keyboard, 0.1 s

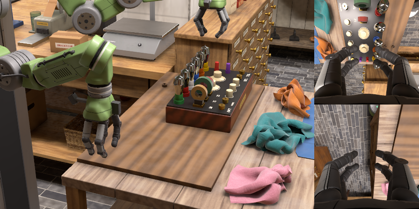R -143 653 1125, 0 100 0, 37 0 93, 40, tips 18 -28 146, 18 28 146, -18 28 146, -18 -28 146. L 193 533 1732, 0 100 0, -93 0 37, 39, tips 19 27 147, 18 -28 146, -18 -28 146, -18 28 146. Base. Camera 821, 0 43 90, 100 0 0

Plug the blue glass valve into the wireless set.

esc
